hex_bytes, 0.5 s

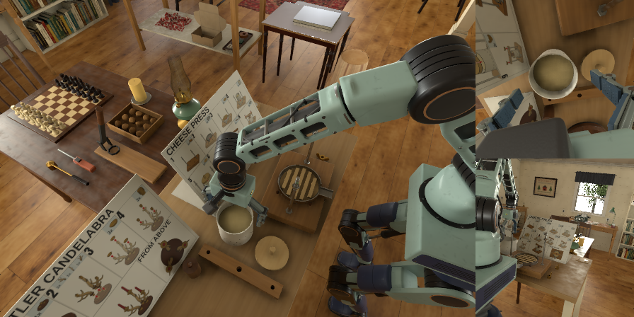R -32 706 325, -1 100 0, 92 1 -39, 138. Base. Camera 833, -3 80 59, 100 3 0

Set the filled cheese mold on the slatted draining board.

81A7E38AA80080080000E800800800
